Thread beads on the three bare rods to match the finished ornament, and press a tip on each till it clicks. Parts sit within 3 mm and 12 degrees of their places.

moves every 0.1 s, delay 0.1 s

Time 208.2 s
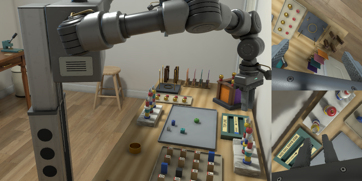C521 R599607476506600493421500439023e547522450 L543569634500600500495500600110e490485665

R457510522495487496500e495488493
R457521522495486496500e499496500
R458524522496485496500e502503506
R458525522496485496500e505508512
R457526522496485495500e507511518
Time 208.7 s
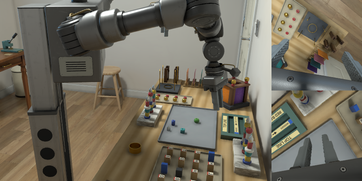C521 R577614488517598487439500421023e545517448 L543569634500600500495500600110e490485665

R458525523497486495500e508513524
R458525523497485495500e508515532
R459525523497485494500e508518539
R459525523497486494500e507521546
R459525523498486494500e503522556
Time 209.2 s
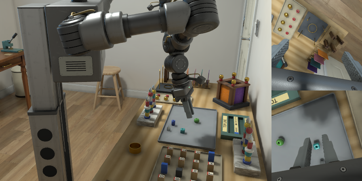C521 R554628501531594487462500407023e549524463 L543569634500600500495500600110e490485665

R460524522498486494500e497517567
R467519518499490496500e493513560
R477512513499495498500
R488506506500498499500
hold
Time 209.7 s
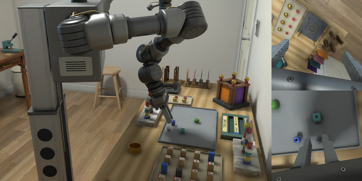C521 R537638511540591491479500402023e548533492 L542569635500600500495500600110e490485665

hold
hold
R500509500
R500518500
R500520500
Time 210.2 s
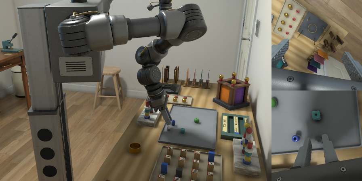C521 R537641510540591492479500402023e548535493 L542569634500600500495500600110e490485665

R500516499
R500511499
R499506500
hold
R500500500
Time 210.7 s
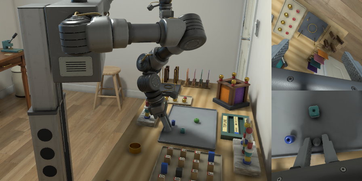C521 R537647510540591492479500402023e548543493 L543569634500600500495500600110e490485665

R501500500500500500477
hold
hold
hold
R500497499
